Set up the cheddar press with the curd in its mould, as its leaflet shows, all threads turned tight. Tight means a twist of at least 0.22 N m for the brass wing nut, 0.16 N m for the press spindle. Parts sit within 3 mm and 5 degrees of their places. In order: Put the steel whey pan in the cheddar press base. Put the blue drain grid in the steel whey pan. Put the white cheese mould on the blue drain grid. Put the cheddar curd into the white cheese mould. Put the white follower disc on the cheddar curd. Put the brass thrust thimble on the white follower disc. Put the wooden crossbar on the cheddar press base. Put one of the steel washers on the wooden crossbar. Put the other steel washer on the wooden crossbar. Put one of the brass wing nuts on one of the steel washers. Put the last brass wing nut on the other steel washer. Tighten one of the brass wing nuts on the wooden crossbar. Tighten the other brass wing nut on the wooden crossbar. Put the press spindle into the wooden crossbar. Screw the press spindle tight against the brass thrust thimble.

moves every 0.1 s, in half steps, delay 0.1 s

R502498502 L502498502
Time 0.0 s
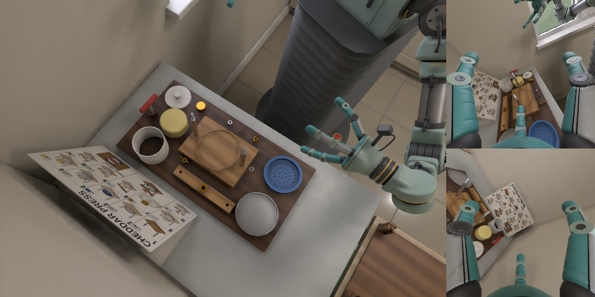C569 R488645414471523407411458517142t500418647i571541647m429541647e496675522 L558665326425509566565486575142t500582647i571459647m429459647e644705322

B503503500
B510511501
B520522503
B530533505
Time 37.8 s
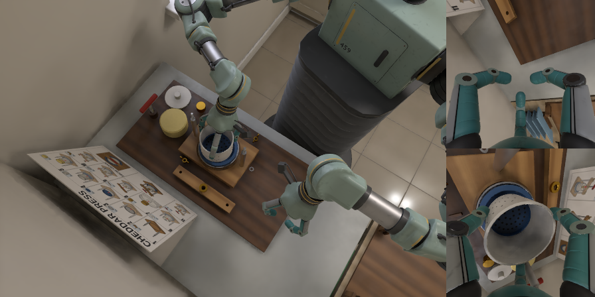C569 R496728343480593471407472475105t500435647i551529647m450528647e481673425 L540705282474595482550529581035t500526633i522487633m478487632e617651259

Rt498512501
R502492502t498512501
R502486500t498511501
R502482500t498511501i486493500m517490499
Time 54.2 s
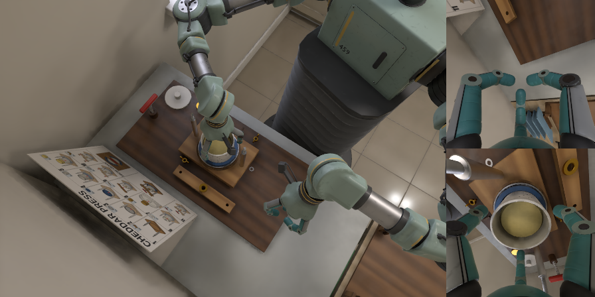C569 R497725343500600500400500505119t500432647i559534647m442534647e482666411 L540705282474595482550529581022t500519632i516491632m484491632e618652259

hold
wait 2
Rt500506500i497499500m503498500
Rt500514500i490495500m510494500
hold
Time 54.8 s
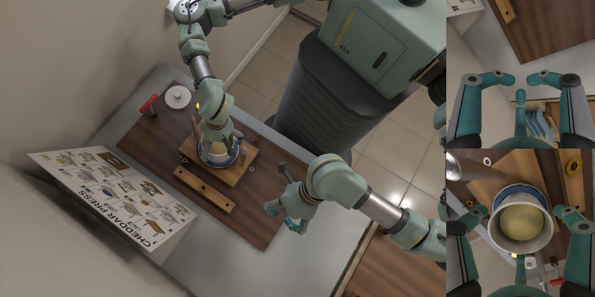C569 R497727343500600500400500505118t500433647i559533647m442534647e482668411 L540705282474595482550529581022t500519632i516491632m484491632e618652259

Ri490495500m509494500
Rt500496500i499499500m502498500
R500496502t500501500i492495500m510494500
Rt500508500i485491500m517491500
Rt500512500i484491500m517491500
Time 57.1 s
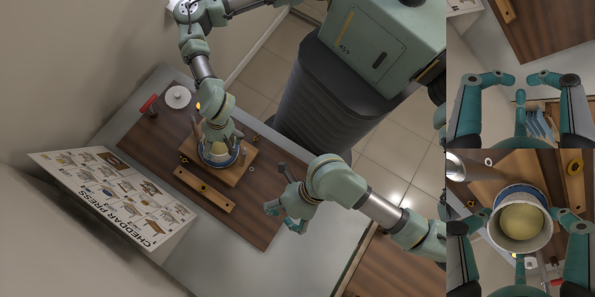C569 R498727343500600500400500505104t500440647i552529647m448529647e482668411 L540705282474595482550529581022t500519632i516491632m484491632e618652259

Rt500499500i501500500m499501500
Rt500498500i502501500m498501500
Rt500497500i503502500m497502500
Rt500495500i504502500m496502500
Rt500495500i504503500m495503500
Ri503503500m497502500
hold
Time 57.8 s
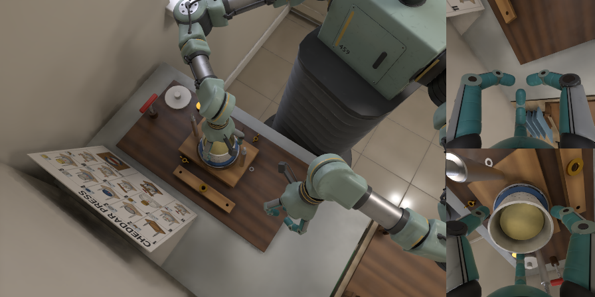C569 R498726343500600500400500505114t500434647i556531647m443532647e482668411 L540705282474595482550529581022t500519632i516491632m484491632e618652259

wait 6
R502490502
R502480502
R502468502
R500466502
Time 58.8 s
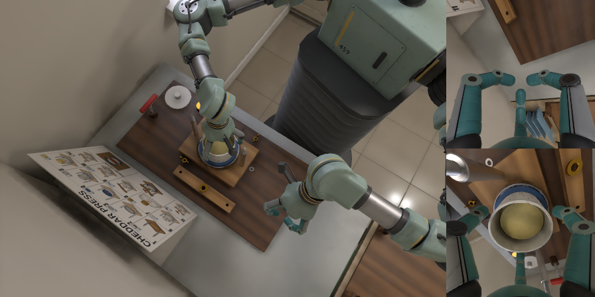C569 R498725343500600500400500505116t500433647i557533647m443532647e482667411 L540705282474595482550529581022t500519632i516491632m484491632e618652259

R500474502
hold
hold
hold
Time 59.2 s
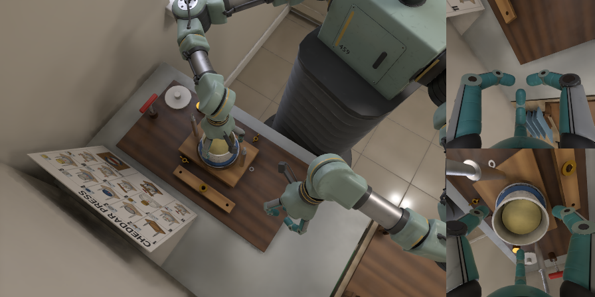C569 R498721343500600500400500505116t500433647i557533647m443532647e481664411 L540705282474595482550529581022t500519632i516491632m484491632e618652259

hold
Re502510498
Re504522496
Re508542497
Re512554495
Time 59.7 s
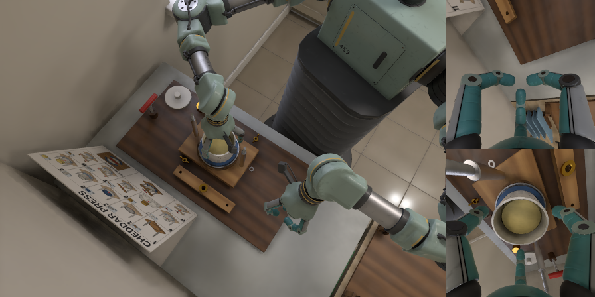C569 R498721343500600500400500505116t500433647i557533647m443532647e482665411 L540705282474595482550529581022t500519632i516491632m484491632e618652259

Re517562493
Re519560490
Re519554490
Re519548488
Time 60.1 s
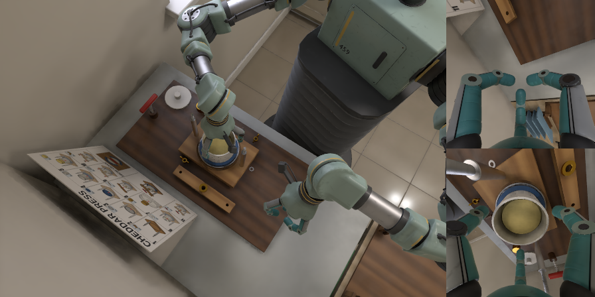C569 R498721343501600500400501505116t500433647i557533647m443532647e484675411 L540705282474595482550529581022t500519632i516491632m484491632e618652259

hold
hold
hold
R502488504494500505500t500503500i499500500m501500500
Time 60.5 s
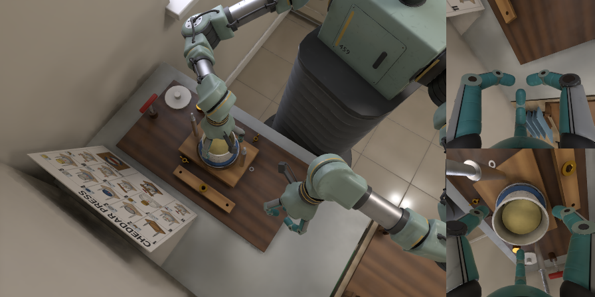C569 R498721343500600500400500505116t500433647i557533647m443532647e486681410 L540705282474595482550529581022t500519632i516491632m484491632e618652259

R499476508487500511500t500512500i492496500m508496500
R483460533478500520500t500513500i490495500m510495500e479476554
R463450561476500526500i490494500m509495500e468456594
R438454597480500524500i490494500m509495500e463434633
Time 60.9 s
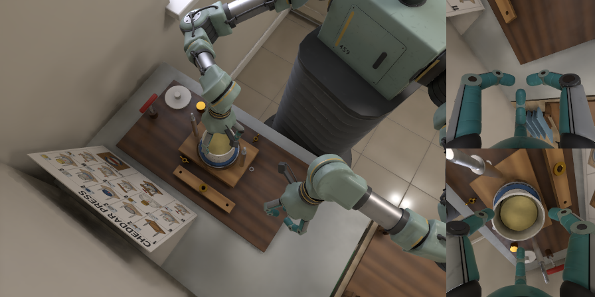C569 R495716347490599490401490505095t500446647i549528647m451528647e483678418 L540705281474595482550529581022t500519632i516491632m484491632e618652259

R420466620488500519500t500502500i490494500m510494500e473430650
R410482633497502512500t500504500i490494500m510494500e489442656
R406494635503502508500t500506500i490494500m510494500e506462647
R408510633508502503500t500508500i490494500m510494500
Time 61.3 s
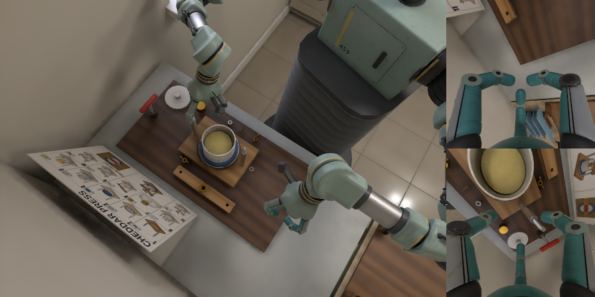C569 R482712365481597485402481506079t500449647i539523647m461523647e480669439 L540705282474595482550530581022t500519632i516491632m484491632e618652259

R411526627510502499500t500511500i501501500m511494500
R418552613513502491500t500512500m510494500
R427576598515500485500t500512500m505497500
R448598572514500477500t500509500i499499500
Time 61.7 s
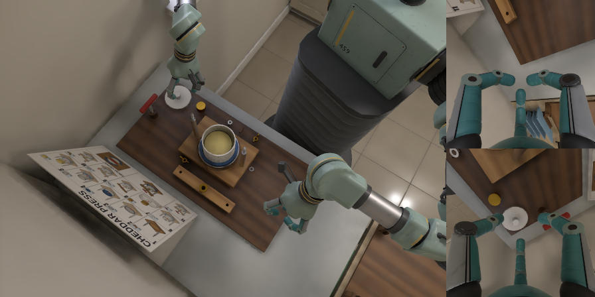C569 R465720389484598492401485506058t500463647i538522647m473515647e485666463 L540705282474595482550530581022t500519632i516491632m484491632e618652259

R466606545514500473500t500503499i490494499m506497498
R484588521510500477500t500503500i497498500m502499500
R495562508507500485500t500504500i492495500
R500530502t500504500
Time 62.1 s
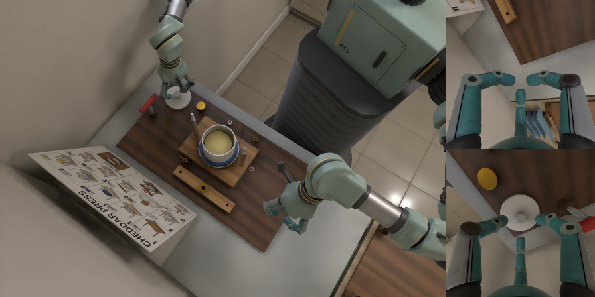C569 R460736395499600499400499505048t500469647i532519647m476514647e486672462 L540705282474595482550529581022t500519632i516491632m484491632e617652259

hold
R504498500500500500500
Ri497498500
hold
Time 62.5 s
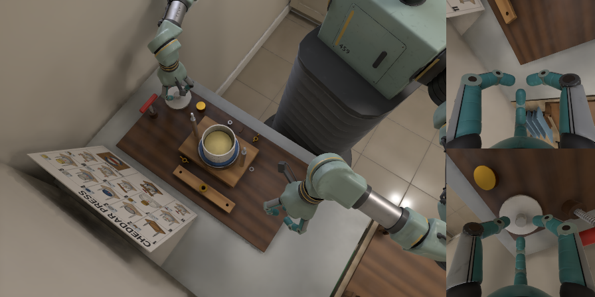C569 R460738396500600500400500505044t500471646i527516647m475514647e486672462 L540705282474595482550530581022t500519632i516491632m484491632e617652259

hold
hold
hold
R502496498
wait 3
R502512500
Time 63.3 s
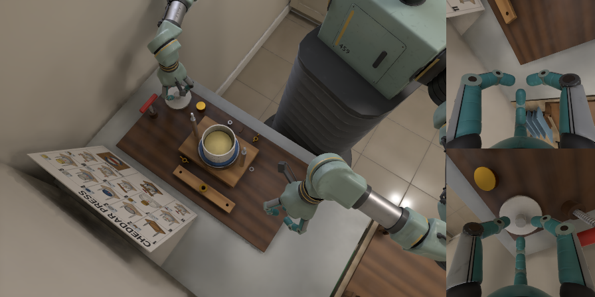C569 R460738395500600500400500505042t500471646i525514647m475514647e485672461 L540705282474595482550529581022t500519632i516491632m484491632e617652259

R500526500
R502536502
R502534500
R504524500
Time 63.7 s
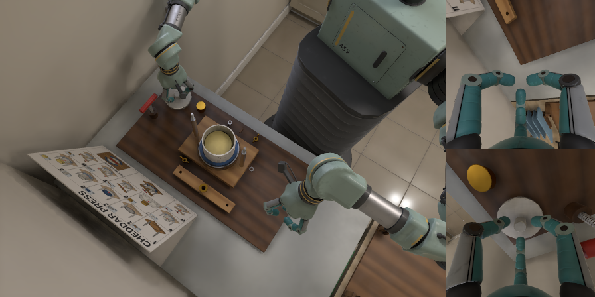C569 R460743395500600500400500505042t500471646i525514647m475514647e486674461 L540705282474595482550529581022t500519632i516491632m484491632e617652259

R502510500
hold
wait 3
Rt500508500i492496500m508495500
Rt500512500i489494500m511493500
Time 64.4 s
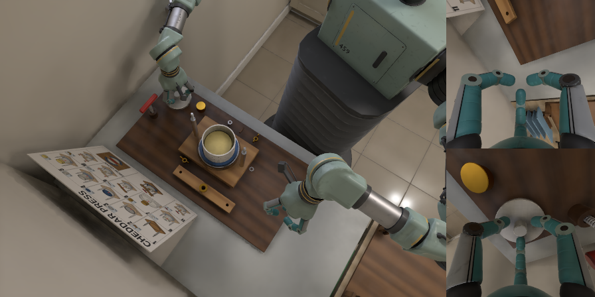C569 R460745395500600500400500505042t500471646i525514647m475514647e486676461 L540705282474595482550529581022t500519632i516491632m484491632e617652259

Rt500512500i489494499m512493499
Rt500512500i489494499
Rt500499500i497498500m501499499
Rt500504498i495497497m507496497
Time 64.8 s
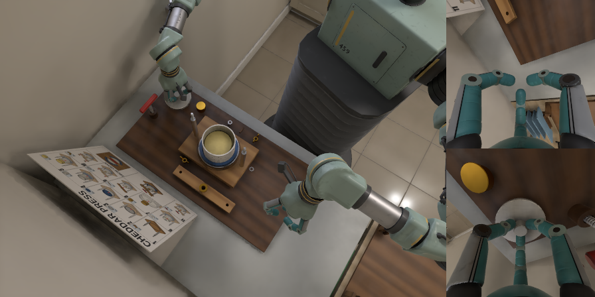C569 R460745395500600500400500505020t500482647i516509647m484509648e486676461 L540705282474595482550529581022t500519632i516491632m484491632e617652259

Rt500507495i490493493m512493493
Ri490494494
Rt500508496m511494494
Rm510495495
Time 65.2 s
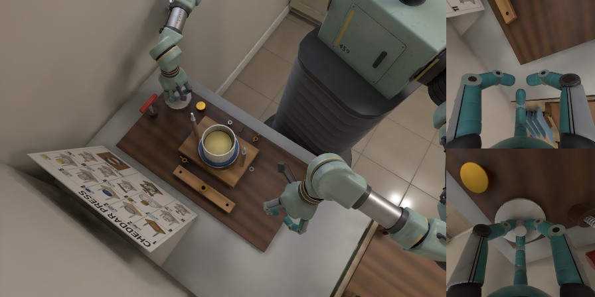C569 R460745395500600500400500505019t500482646i515508646m485508647e486676461 L540705282474595482550529581022t500519632i516491632m484491632e617652259

Ri490495495
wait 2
R502480500
R504460498
R514424495e492474499
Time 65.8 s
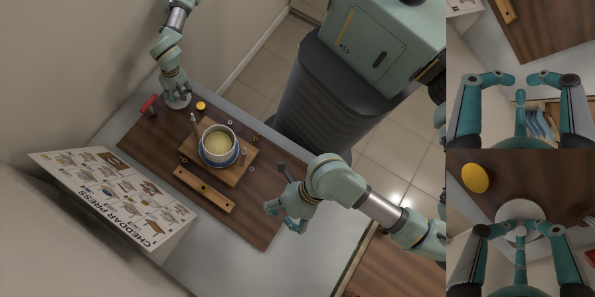C569 R460744395500600500400500505019t500482646i515508646m485508647e486676461 L540705282474595482550529581022t500519632i516491632m484491632e617652259

R531396489e490464499
R564384475m510494495
R596390460t500509496i488494494m512493494
R625418442t500511495i487493493m513492493
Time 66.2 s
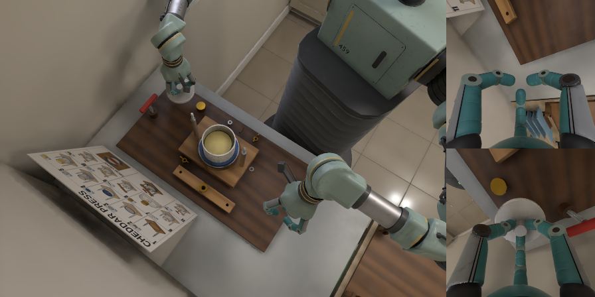C569 R466727393500600499400500505019t500482646i515508646m485508647e485670462 L540705282474595482550529581022t500519632i516491632m484491632e617652259

R637442427i486493493m514492493
R631460405
R608464383e480514358
R576466360e486508336
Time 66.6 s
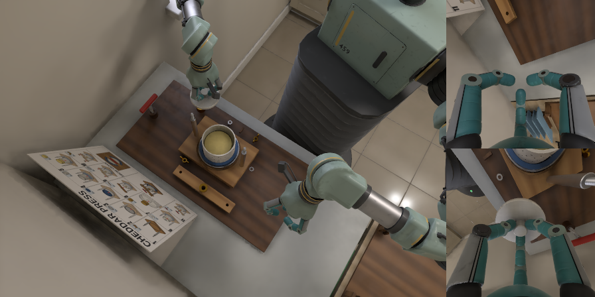C569 R489717379499600500400499505018t500482646i515509646m485508647e481667451 L540705282474595482550530581022t500519632i516491632m484491632e617652259

R549470348
R529476352
R519484367
R512500407498500500500
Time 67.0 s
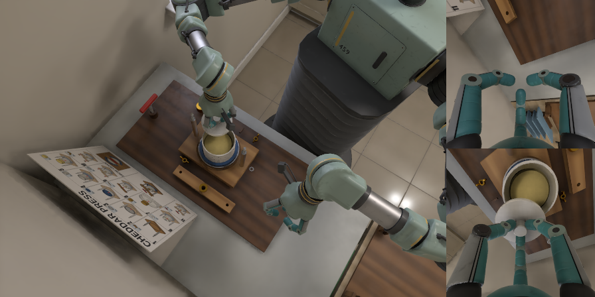C569 R497713353500600500400500505018t500482646i515509646m485508647e480667423 L540705282474595482550529581022t500519632i516491632m484491632e617652259

R507512446
R502516480
hold
hold
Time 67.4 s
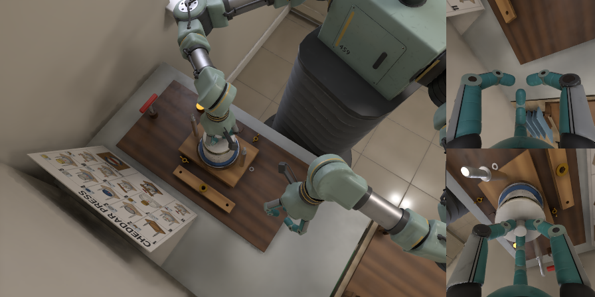C569 R498715342500600500400500505018t500482646i515509646m485508647e482667411 L540705282474595482550529581022t500519632i516491632m484491632e618652259

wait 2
R502496502
hold
R502496504
R501496506
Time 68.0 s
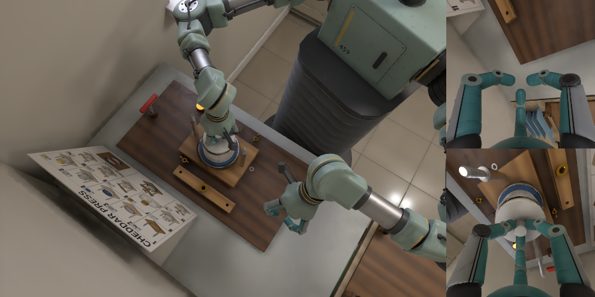C569 R498715342500600499400500505018t500482646i515509646m485508647e482667411 L540705282474595482550529581022t500519632i516491632m484491632e618652259

hold
hold
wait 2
R500502502500500502500
R500506502502500502500
